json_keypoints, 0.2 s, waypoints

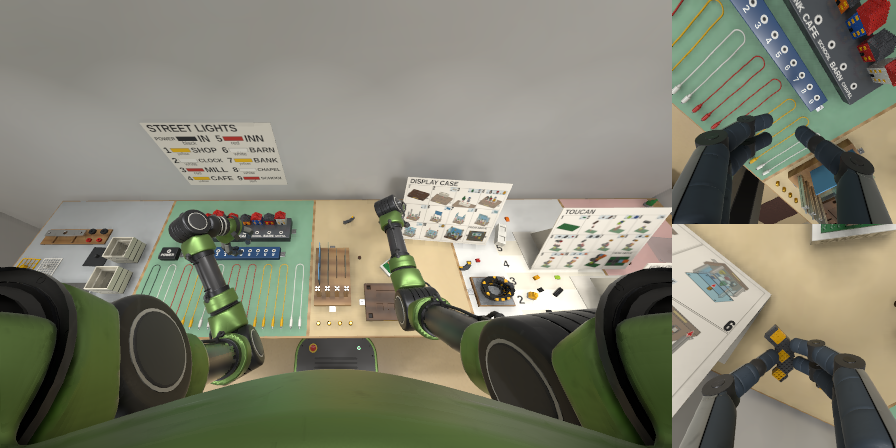R 624 -234 102, 13 1 -99, -61 79 -7, 13, tips 0 -14 146, 12 15 147, -12 16 147. L 452 340 221, 0 0 -100, 74 -67 0, 24, tips 0 21 146, 12 -20 147, -12 -20 147. Base. Head 0 59. Camera 102 1 960, 51 0 -86, 0 -100 0
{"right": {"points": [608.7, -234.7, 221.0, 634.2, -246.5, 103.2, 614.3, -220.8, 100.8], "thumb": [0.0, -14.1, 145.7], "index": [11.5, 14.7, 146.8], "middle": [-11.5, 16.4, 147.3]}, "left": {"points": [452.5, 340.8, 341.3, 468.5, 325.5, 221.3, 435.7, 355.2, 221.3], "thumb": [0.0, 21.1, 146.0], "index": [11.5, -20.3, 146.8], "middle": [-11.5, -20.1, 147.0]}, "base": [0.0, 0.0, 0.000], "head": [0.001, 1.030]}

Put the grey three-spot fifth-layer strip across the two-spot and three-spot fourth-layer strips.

{"right": {"points": [580.0, -261.5, 225.4, 604.0, -272.3, 107.8, 599.6, -252.8, 106.9], "thumb": [0.0, -9.2, 144.1], "index": [11.5, 11.4, 145.8], "middle": [-11.5, 10.2, 145.3]}, "left": {"points": [452.3, 340.7, 341.4, 468.3, 325.3, 221.5, 435.5, 355.1, 221.4], "thumb": [0.0, 20.5, 145.9], "index": [11.5, -19.8, 146.7], "middle": [-11.5, -20.4, 146.8]}, "base": [0.0, 0.1, 0.000]}
